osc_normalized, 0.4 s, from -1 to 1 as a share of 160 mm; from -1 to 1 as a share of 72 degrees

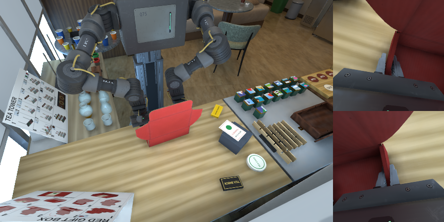R 509 -192 37, 47 2 -88, 4 -100 0, 9. L 499 35 30, 47 10 -88, 9 -99 -7, 16. Base. Camera 1017 -266 787, -63 23 -74, 34 94 1

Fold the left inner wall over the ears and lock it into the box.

[0.000, 0.000, 0.000, 0.000, 0.000, 0.000, 0.99, 0.002, 0.002, 0.000, -0.002, 0.003, 0.000, 0.79, 0.000, 0.000, 0.000]
